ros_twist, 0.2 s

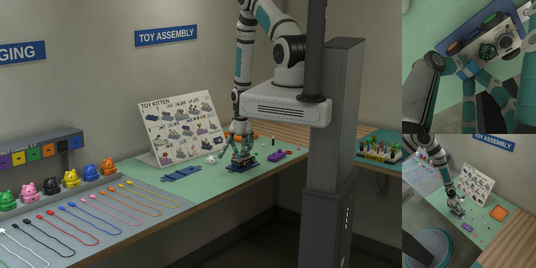R 359 -253 73, 0 0 -100, -97 24 0, 19, tips 0 -18 147, 99 -32 140, 10 14 147, -10 14 146, -96 -32 142. Base. Camera -467 1634 811, 45 -84 -30, -88 -48 0

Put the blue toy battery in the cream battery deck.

twist: {linear: {x: 0.001, y: -0.003, z: -0.005}, angular: {x: 0.00, y: 0.00, z: 0.00}}
gripper: {position: 0.004}
thumb: {thumb_x: 0.000, thumb_y: 0.000, thumb_z: 0.000}
index: {index_x: 0.000, index_y: 0.000, index_z: 0.000}
middle: {middle_x: 0.008, middle_y: -0.001, middle_z: 0.003}
ring: {ring_x: -0.007, ring_y: -0.001, ring_z: 0.000}
little: {little_x: 0.000, little_y: 0.000, little_z: 0.000}
cmd_vel: {linear: {x: 0.000, y: 0.000}, angular: {z: 0.00}}
